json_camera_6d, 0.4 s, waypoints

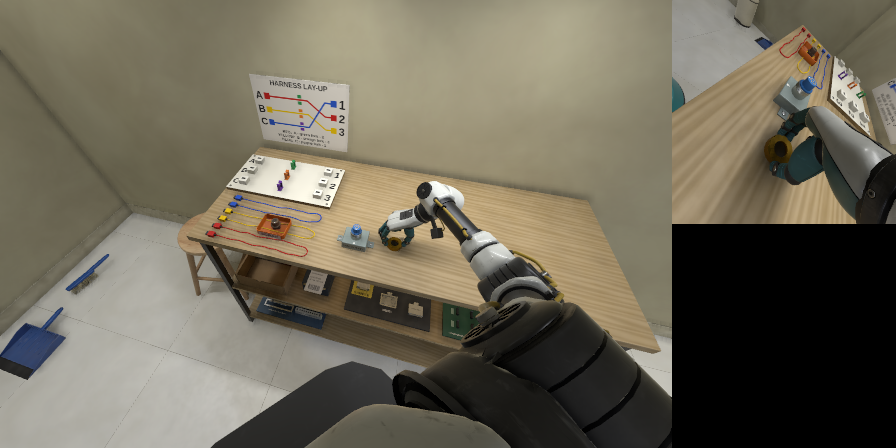R 192 59 873, 0 66 75, -98 -16 15, 40, tips 15 19 124, 24 74 125, 6 74 125, -9 40 59, -21 40 53. Base. Head -31 48. Camera 713, 0 -66 -75
{"arm": {"position": [0.192, 0.059, 0.873], "rotation": [-0.222, 0.732, -0.644, -0.975, -0.164, 0.149], "gripper": 0.040, "thumb": [0.015, 0.019, 0.124], "index": [0.024, 0.074, 0.125], "middle": [0.006, 0.074, 0.125], "ring": [-0.009, 0.040, 0.059], "little": [-0.021, 0.040, 0.053]}, "base": [0.000, 0.000, 0.000], "head": [-0.546, 0.845]}

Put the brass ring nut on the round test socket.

{"arm": {"position": [0.184, 0.014, 0.824], "rotation": [-0.026, 0.751, -0.660, -1.000, -0.018, 0.018], "gripper": 0.025, "thumb": [0.016, 0.037, 0.120], "index": [0.023, 0.063, 0.123], "middle": [0.006, 0.064, 0.122], "ring": [-0.010, 0.042, 0.057], "little": [-0.021, 0.041, 0.052]}, "base": [0.000, 0.000, 0.000], "head": [-0.544, 0.846]}
